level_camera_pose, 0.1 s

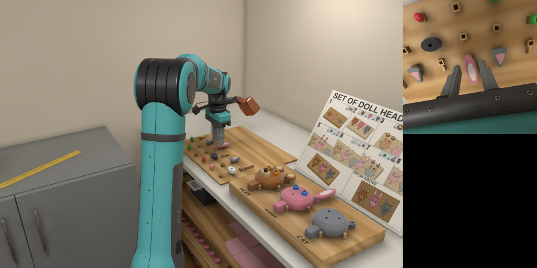R 43 613 1294, 0 100 0, -48 0 88, 34. Base. Camera 666, -1 41 91, 100 3 0
R511653573500600500452500588034 B500500500

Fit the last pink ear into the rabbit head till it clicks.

R511657573
